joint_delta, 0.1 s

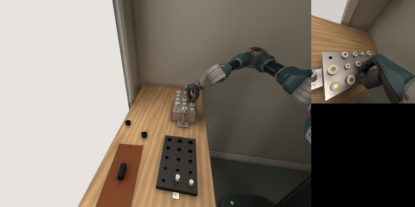R joints 104 74 -105 121 -124 90 -86, 488 -341 949, -1 -1 -100, 68 -74 0, 9, tips 14 33 124, 24 54 125, 6 59 126, -10 43 56, -22 42 51. Torso joints 640. Base. Camera 583 391 1439, 13 -80 -59, -99 -15 -1

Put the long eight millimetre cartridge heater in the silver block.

R524490525499532531482508t500495500i500507500m500505500r500499501l501499500 B500500500
